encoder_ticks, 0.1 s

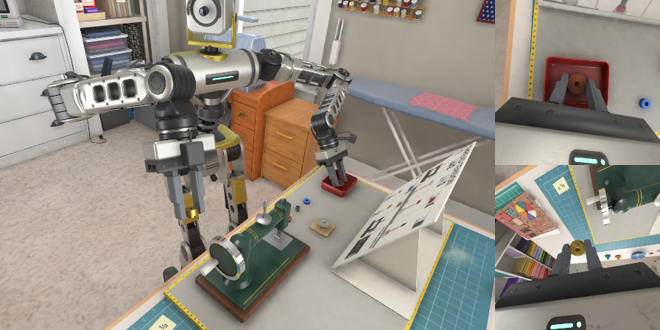R joints 104 50 -83 80 -102 88 -161, 585 -332 1159, 44 -9 -89, -12 98 -16, 27. L joints 60 68 -83 126 -143 69 76, 436 275 907, 54 7 -84, 14 -99 0, 35. Torso joints 447. Base. Camera 967 -491 1519, -68 49 -55, 55 83 6
3227,2618,1103,2958,887,3053,220,27,2733,2827,1106,3485,416,2835,2913,35,447,0,0,2048

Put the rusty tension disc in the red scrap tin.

3227,2618,1103,2958,887,3053,220,18,2728,2825,1104,3481,409,2830,2915,31,447,0,0,2048
